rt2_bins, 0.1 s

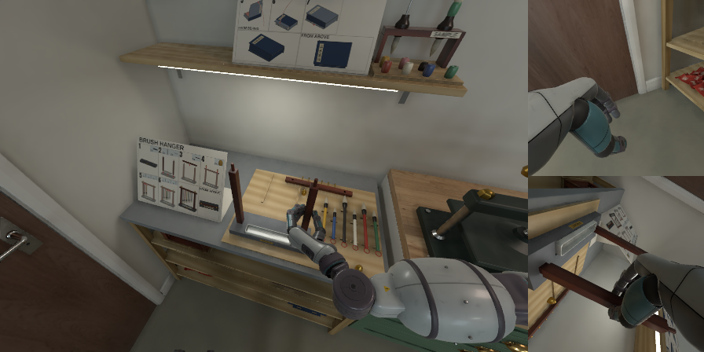R 501 -156 1004, 94 -32 -12, 32 95 0, 17, tips 21 41 152, 29 79 154, 6 80 154. L 215 324 365, 25 1 -97, -25 -97 -7, 40, tips 21 -27 153, 30 -88 154, 6 -88 155. Base. Camera 131 -2 1537, 72 -2 -70, -3 -100 0

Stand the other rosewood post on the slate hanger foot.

0 128 129 125 128 128 128 248 128 128 128 128 128 128 128 128 128 128 128 128 128 128 128 169 128 128 128 128 128 128 128 128 128 128 128 128
